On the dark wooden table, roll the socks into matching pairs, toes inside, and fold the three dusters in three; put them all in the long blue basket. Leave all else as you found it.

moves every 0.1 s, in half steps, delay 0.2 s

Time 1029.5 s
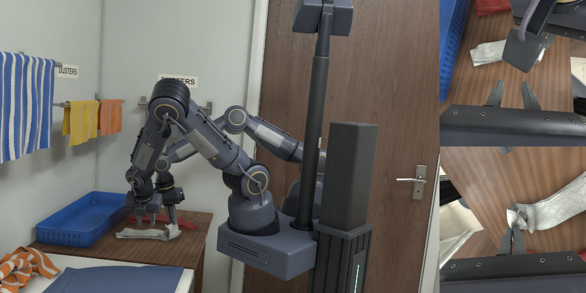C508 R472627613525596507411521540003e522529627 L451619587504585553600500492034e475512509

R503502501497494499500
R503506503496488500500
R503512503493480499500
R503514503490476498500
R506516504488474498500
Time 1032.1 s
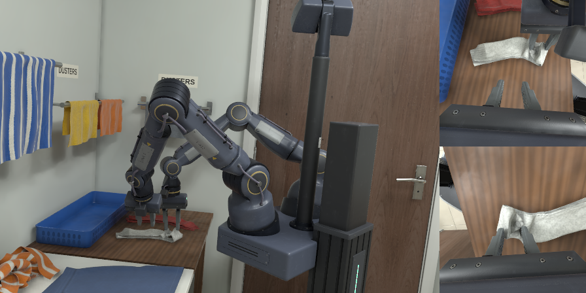C508 R471632614507600500401507510032e525525636 L451619587504585553600500492034e475512508

R519498494501512506500
hold
hold
hold
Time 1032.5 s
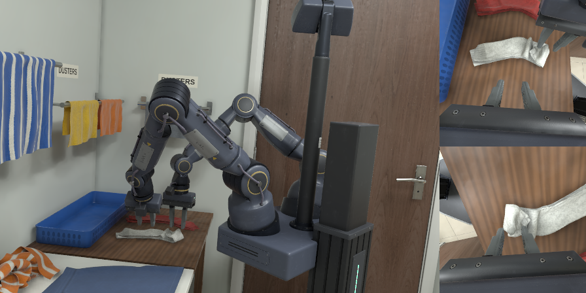C508 R476630613500600500403500523032e529517634 L451619587504585553600500492034e475512508

R504500498501504502503
R507504497502508506500
R510508493504514509500
R510510493505516511500
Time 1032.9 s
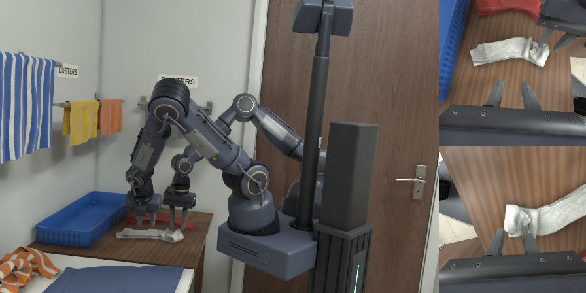C508 R476630613499600500403499526032e529517633 L451619587504585553600500492034e475512508

R508514494505514511500
R507518497502510510500
R506524498501504506500
R504526500502502504500
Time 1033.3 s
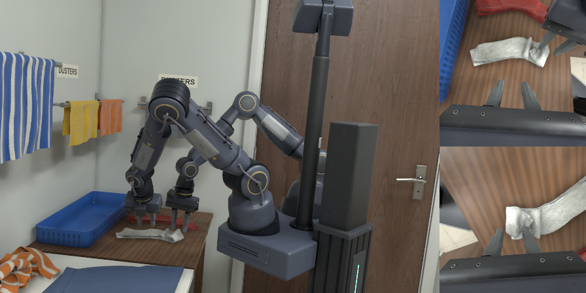C508 R477632612493600503406492534035e530515629 L451619587504585553600500492034e475512508

R502520499502500504500
R502514499
R502508499
hold
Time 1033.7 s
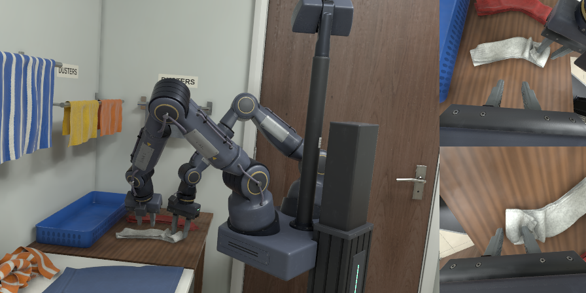C508 R478637611490599504407489536035e528517626 L451619587504585553600500492034e475512509

R501498502501500502500
hold
hold
hold
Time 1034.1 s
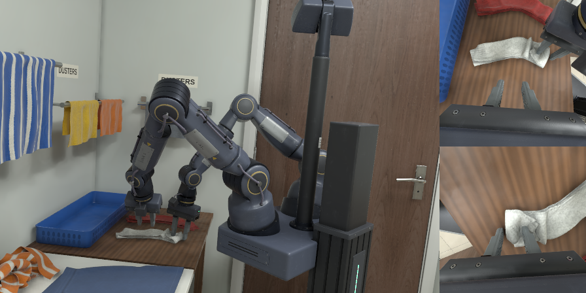C508 R478639611489599504407488536035e528517625 L451619587504585553600500492034e475512509

R502500499
R502502499
R502504499
R503504501
R503504501
R503504501
